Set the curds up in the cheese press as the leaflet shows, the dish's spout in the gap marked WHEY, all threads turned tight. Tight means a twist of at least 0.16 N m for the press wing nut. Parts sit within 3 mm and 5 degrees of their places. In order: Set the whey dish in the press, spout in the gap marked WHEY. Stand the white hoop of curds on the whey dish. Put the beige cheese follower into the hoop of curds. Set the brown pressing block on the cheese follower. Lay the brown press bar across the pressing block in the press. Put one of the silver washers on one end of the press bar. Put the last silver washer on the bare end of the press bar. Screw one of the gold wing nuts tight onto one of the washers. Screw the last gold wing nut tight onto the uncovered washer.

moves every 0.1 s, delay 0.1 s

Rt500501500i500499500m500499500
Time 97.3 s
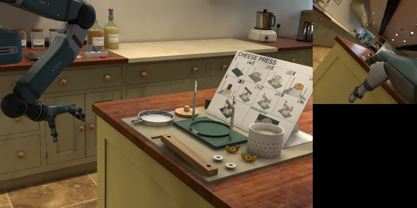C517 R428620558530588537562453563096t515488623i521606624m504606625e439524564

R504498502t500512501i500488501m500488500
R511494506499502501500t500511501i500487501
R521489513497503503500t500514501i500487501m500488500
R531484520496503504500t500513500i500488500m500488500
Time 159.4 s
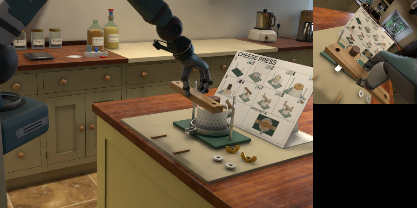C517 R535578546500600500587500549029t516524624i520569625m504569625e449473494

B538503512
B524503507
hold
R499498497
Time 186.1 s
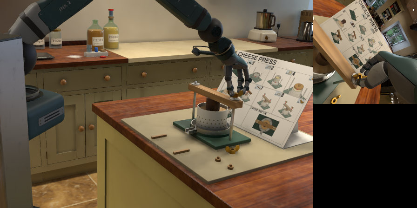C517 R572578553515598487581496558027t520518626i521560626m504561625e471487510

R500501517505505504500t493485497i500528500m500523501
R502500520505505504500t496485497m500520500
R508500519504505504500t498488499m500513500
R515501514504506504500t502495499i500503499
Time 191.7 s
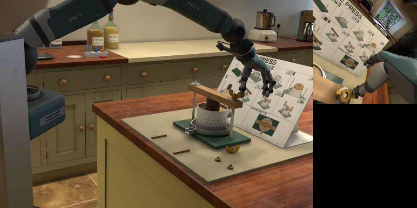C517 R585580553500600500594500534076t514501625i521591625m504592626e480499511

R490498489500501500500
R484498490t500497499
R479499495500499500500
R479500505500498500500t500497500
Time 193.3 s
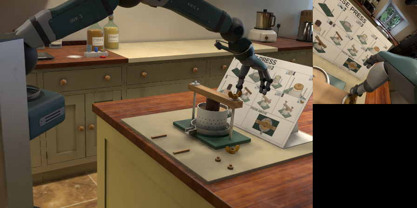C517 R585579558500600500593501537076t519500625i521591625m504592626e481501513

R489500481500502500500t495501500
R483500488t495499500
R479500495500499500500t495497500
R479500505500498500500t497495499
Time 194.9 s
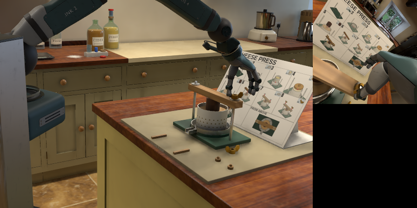C517 R574580558500600500592500539080t506496623i521591625m504592626e475492512

Rt522510502
Rt523510502
Rt523511501
Rt521512501
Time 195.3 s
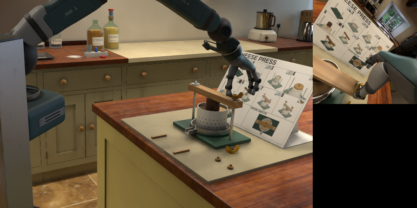C517 R574580558500600499592501540080t510497623i521591625m504592626e475492513

R502500498t509504501i500488500m500488499
R499500495501502500500t506502501m500488500
R497497494501503500500t505506501i500498500m500501500
R498490493t505519502i499497501m500503500
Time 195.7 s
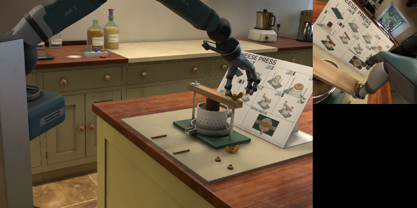C517 R574580558500600499592500539071t511497624i521582625m504583625e474491512

R501483493t504533499i499488499m500498499
R502480495t503543495i499478497m500490498
R503479495
R501481492500502500500t501494500i501509501m500498501
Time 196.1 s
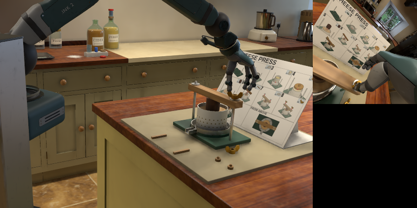C517 R572574556500600500593500538041t514520624i520571625m504581624e472488511

R495485480500503500500i501515502
R489489464500505500500
R487503458500506500500
R488521460500506500500
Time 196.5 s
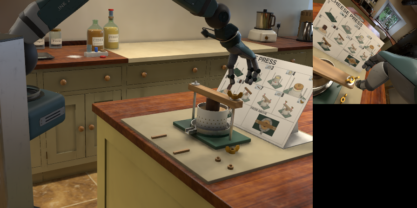C517 R571568548500600500594500534046t515517624i521578625m504579625e468482507

R492539470500505500500
R496550482
R499556493
R501557497
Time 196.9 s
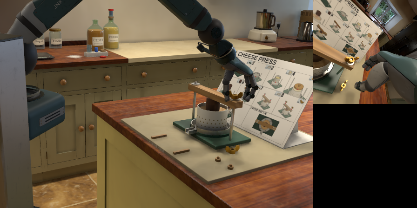C517 R567582536500600501596499527050t515515624i521579625m504579625e469482503

R501556498
R501553499
R500546499
R500534500
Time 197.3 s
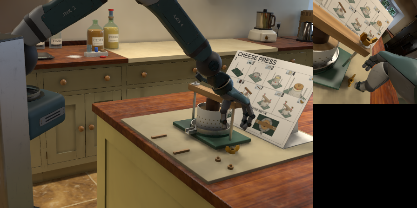C517 R567605535500600500596500527050t515515624i521579625m504579625e478493505

R500521500
R500509500
hold
hold
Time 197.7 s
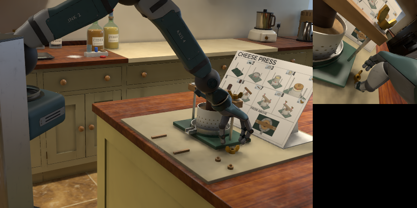C517 R567615535500600500596500527050t515515624i521579625m504579625e482499506

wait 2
R503500503
R507502507500499500500
R509507510
R509512510500498500500
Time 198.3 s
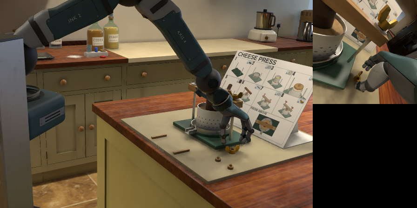C517 R569615536500600500596500528050t515515624i521579625m504579625e482500507

R506515506
R502513501
R499507495500501500500
R499502489500502500500
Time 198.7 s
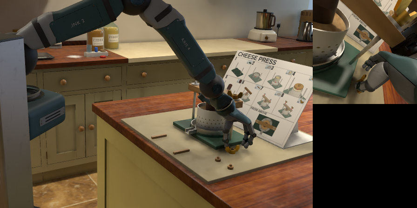C517 R571621539500600500596500529050t515515624i521579625m504579625e485505509

R502500487500502500500
R505500487500502500500
R508500489500502500500
R507500491500502500500
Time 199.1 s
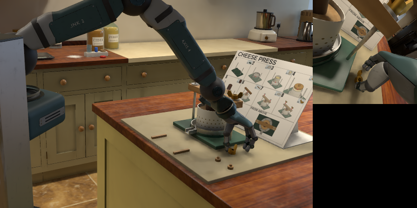C517 R572621534500600500596500527050t515514625i521579625m504579625e486505507

R494500497500500500500
R481499503
R482499505
R492499502500499500500
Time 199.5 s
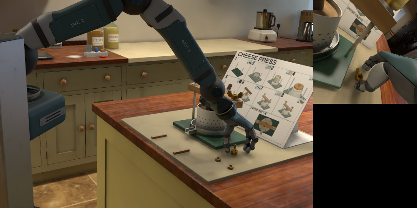C517 R570621533500600500597500526050t515514624i521579625m504579625e485504506

hold
hold
hold
hold
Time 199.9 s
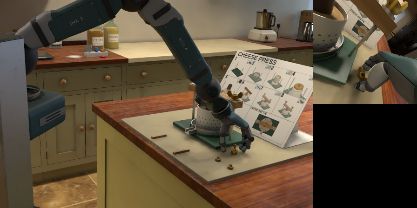C517 R568621533500600500596500527050t515514624i521579625m504579625e484503506

R501501500502503500500t500507500i500495500m500495500
R502502500504505501500
R502502500505507501500i500495500m500495500
R501501499506508501500t500505500i500495500m500495500
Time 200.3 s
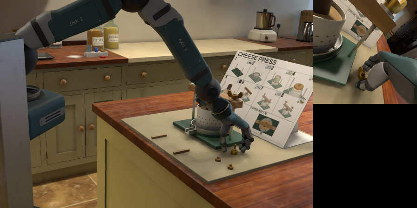C517 R568621533500600503597500523042t515519625i521576625m504576625e485503506

R501502499505507501500t500504500i500495500m500495500
R501503499503505501500t500504500i500496500m500495500
R501503500t500504500i500496500m500495500
Rt500505500i500496500m500495500
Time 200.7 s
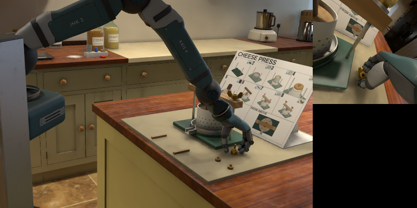C517 R569622533499600509599500514031t515524625i521570625m505570625e485504506

Rt500505500i500496500m500495500
R499500500500500500500t500505500i500496500m500495500
Rt500505500i500496500m500495500
Rt500505500i500496500m500495500
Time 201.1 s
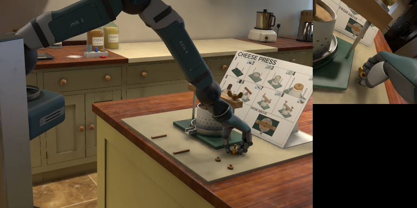C517 R569623533499600510599500513020t515529625i521566625m505564625e485504506

Rt500501500i500495500m499500500
Ri500495500
R500501500t500503499i500499500m500498499
Rt501511497i500497498m500495498
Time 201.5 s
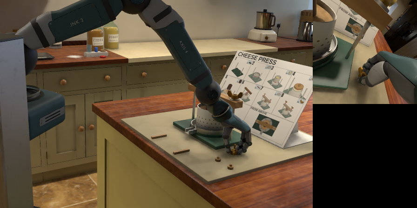C517 R569622533499600510599500513016t515530625i521561626m504563626e485504506

Rt501518495i499493497m501493498
Rt501520493i499490496m500493497
R500495500m500492497
R500487500i500490497
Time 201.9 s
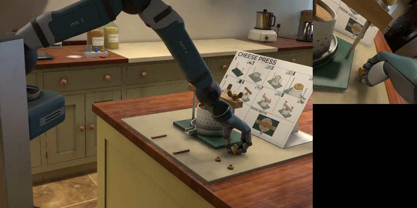C517 R569623533499600510599500513012t516534624i521560625m504562625e485504506

R500473501
R500459501
R500450501t501519493i499488496m501491497
R499446501m501491496
